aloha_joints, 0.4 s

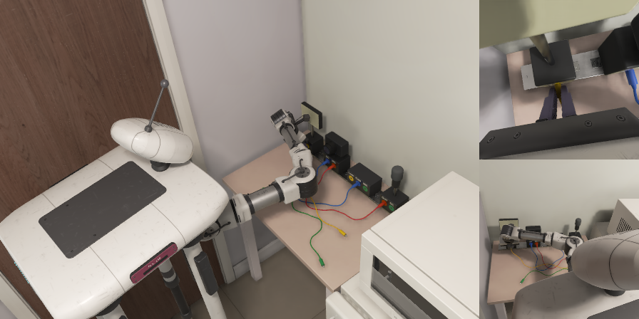R joints 29 92 -91 90 66 -82 71, 873 139 52, 44 -8 -89, -14 -99 2, 10. Torso joints 502. Base. Camera -216 -918 1378, 43 61 -67, 73 -67 -14
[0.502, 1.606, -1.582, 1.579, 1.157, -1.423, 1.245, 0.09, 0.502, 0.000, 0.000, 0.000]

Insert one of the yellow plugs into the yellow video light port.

[0.502, 1.608, -1.578, 1.577, 1.158, -1.426, 1.242, 0.19, 0.502, 0.000, 0.000, 0.000]
